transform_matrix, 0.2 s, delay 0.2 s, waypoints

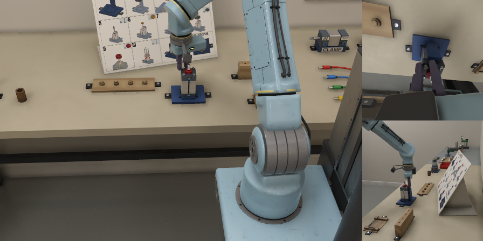R 260 -470 109, 0 0 -100, -93 -36 0, 13. Camera 323 706 901, -4 -75 -66, -100 5 1
matrix: 0.355 -0.935 -0.002 0.260 -0.935 -0.355 0.001 -0.470 -0.002 0.002 -1.000 0.109; gripper: 0.013

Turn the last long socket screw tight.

matrix: 0.787 -0.617 -0.001 0.259 -0.617 -0.787 0.000 -0.466 -0.001 0.001 -1.000 0.109
